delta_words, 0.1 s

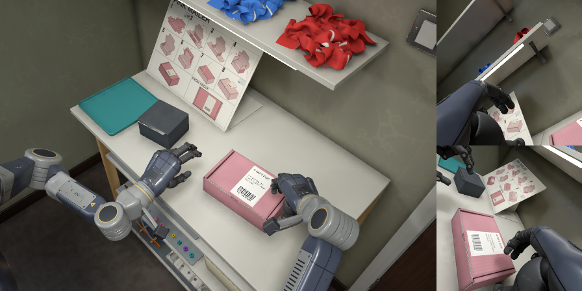R 184 770 490, -5 97 26, -20 -26 94, 47, tips 15 15 125, 24 78 125, 7 78 125, -10 41 66, -21 40 58. L -36 762 593, 56 50 66, -31 87 -39, 47, tips 15 -16 124, 23 -78 126, 7 -77 125, -10 -40 66, -22 -39 59. Base. Camera 925, 3 76 65, 100 -4 0

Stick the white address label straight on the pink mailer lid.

R right 15 up 9 near 15 tipaway 0 close 1t500500500i500499500m500500500r500500500l500499501 L right 0 open 1t500500500i500500500m500500500r500500499l500500500 B500500500
